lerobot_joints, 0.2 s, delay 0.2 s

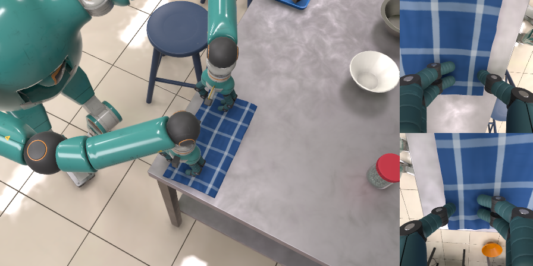R joints 126 12 -60 44 79 -103 37, 580 111 778, -5 -2 -100, 92 38 -6, 30, tips 0 -24 146, 12 23 146, -12 23 146. L joints 101 87 -56 107 -81 95 -113, 504 309 778, -4 -2 -100, -93 -37 4, 31, tips 0 24 145, 12 -24 146, -12 -24 146. Torso joints 261. Camera 852 -93 1723, -29 29 -91, 70 72 0
{"right_j1.pos": 126.4, "right_j2.pos": 11.5, "right_j3.pos": -60.2, "right_j4.pos": 44.2, "right_j5.pos": 79.4, "right_j6.pos": -102.7, "right_j7.pos": 36.6, "right_grip.pos": 24, "right_thumb_x.pos": 0.0, "right_thumb_y.pos": -24.1, "right_thumb_z.pos": 145.5, "right_index_x.pos": 11.5, "right_index_y.pos": 23.3, "right_index_z.pos": 145.9, "right_middle_x.pos": -11.5, "right_middle_y.pos": 23.3, "right_middle_z.pos": 146.1, "left_j1.pos": 101.1, "left_j2.pos": 87.4, "left_j3.pos": -56.1, "left_j4.pos": 107.1, "left_j5.pos": -81.1, "left_j6.pos": 94.9, "left_j7.pos": -112.6, "left_grip.pos": 25, "left_thumb_x.pos": 0.0, "left_thumb_y.pos": 24.2, "left_thumb_z.pos": 145.1, "left_index_x.pos": 11.5, "left_index_y.pos": -24.1, "left_index_z.pos": 146.2, "left_middle_x.pos": -11.5, "left_middle_y.pos": -23.7, "left_middle_z.pos": 146.1, "t1.pos": 260.7}

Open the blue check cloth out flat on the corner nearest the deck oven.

{"right_j1.pos": 127.0, "right_j2.pos": 10.3, "right_j3.pos": -60.2, "right_j4.pos": 40.9, "right_j5.pos": 79.5, "right_j6.pos": -102.8, "right_j7.pos": 34.9, "right_grip.pos": 11, "right_thumb_x.pos": 0.0, "right_thumb_y.pos": -13.7, "right_thumb_z.pos": 142.5, "right_index_x.pos": 11.5, "right_index_y.pos": 16.6, "right_index_z.pos": 144.8, "right_middle_x.pos": -11.5, "right_middle_y.pos": 16.7, "right_middle_z.pos": 145.0, "left_j1.pos": 101.0, "left_j2.pos": 87.2, "left_j3.pos": -56.1, "left_j4.pos": 106.3, "left_j5.pos": -80.9, "left_j6.pos": 94.9, "left_j7.pos": -113.3, "left_grip.pos": 11, "left_thumb_x.pos": 0.0, "left_thumb_y.pos": 13.4, "left_thumb_z.pos": 142.2, "left_index_x.pos": 11.5, "left_index_y.pos": -16.0, "left_index_z.pos": 144.1, "left_middle_x.pos": -11.5, "left_middle_y.pos": -15.4, "left_middle_z.pos": 144.0, "t1.pos": 260.6}
